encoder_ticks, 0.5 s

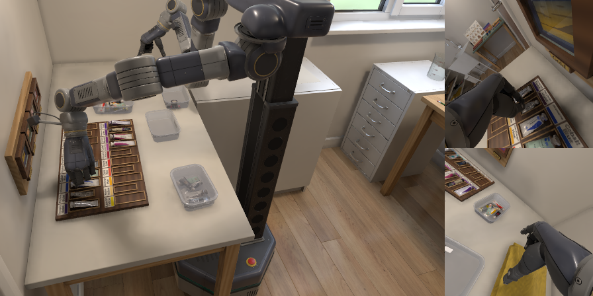R joints 65 13 14 115 37 -115 -59, 252 -461 153, 0 0 -100, 100 0 0, 72, tips 15 -12 123, 15 106 124, 6 43 74, -10 39 69, -21 38 61. L joints 4 83 -123 51 -99 88 -38, 567 163 70, 0 0 -100, -1 -100 0, 0, tips 14 -39 125, 18 -50 125, 7 -43 73, -10 -41 65, -21 -39 59. Torso joints 666. Base. Camera 451 947 804, -30 -72 -63, -95 31 9
2793,2200,2210,3357,2472,738,1372,72,15,-12,123,15,106,124,6,43,74,-10,39,69,-21,38,61,2088,2996,643,2626,926,3046,1612,0,14,-39,125,18,-50,125,7,-43,73,-10,-41,65,-21,-39,59,666,0,0,2048

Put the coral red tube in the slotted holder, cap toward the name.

2816,2205,2172,3350,2484,732,1368,58,15,-2,125,15,95,125,6,43,74,-10,40,66,-22,39,60,2088,2996,643,2626,926,3046,1612,0,14,-43,124,17,-52,125,7,-43,73,-10,-41,65,-21,-39,59,666,0,0,2048
